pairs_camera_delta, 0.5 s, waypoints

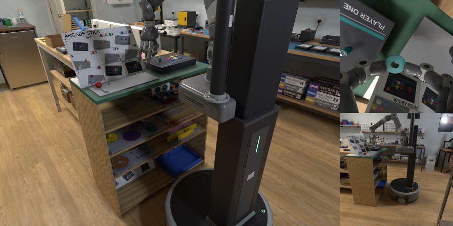R -111 -334 1312, 1 88 48, -38 45 -81, 27, tips 0 -28 158, 30 100 174, 0 22 160, -30 101 174. Base. Camera 1335, -2 -87 -49

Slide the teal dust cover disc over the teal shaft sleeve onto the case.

position x=+40 y=-38 z=+81 rotation rx=+0.4 ry=+10.6 rz=+5.4 grip=-15 thumb thumb_x=+0 thumb_y=+3 thumb_z=-1 index index_x=+0 index_y=+0 index_z=+0 middle middle_x=+0 middle_y=-5 middle_z=-2 ring ring_x=+0 ring_y=+0 ring_z=+0 | base forward=+0 left=+0 turn_left=+0.0
